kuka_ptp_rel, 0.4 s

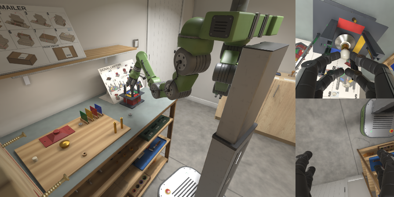R joints 73 -55 86 81 120 147 -42, 164 -464 89, 0 0 -100, 0 100 0, 126, tips 18 -74 147, 18 74 147, -18 74 147, -18 -74 147. L joints -14 22 30 69 114 134 80, 644 126 146, 31 20 -93, -53 85 1, 16, tips 19 16 146, 18 -16 146, -18 -8 144, -18 8 144. Torso joints 754. Base. Camera -272 745 635, 66 -58 -48, -65 -76 3

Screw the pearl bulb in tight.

R: PTP_REL {A1 -0.05, A2 0.10, A3 -0.02, A4 -0.10, A5 -0.01, A6 0.00, A7 0.04}
L: PTP_REL {A1 6.81, A2 -4.16, A3 3.06, A4 2.50, A5 21.87, A6 -4.97, A7 -40.15}
L: GRIP(0.1)
L: SET_thumb({thumb_x 0.0, thumb_y -2.2, thumb_z -0.8})
L: SET_index({index_x 0.0, index_y 4.5, index_z -2.0})
L: SET_middle({middle_x 0.0, middle_y 3.0, middle_z -1.8})
L: SET_ring({ring_x 0.0, ring_y -3.2, ring_z -1.7})
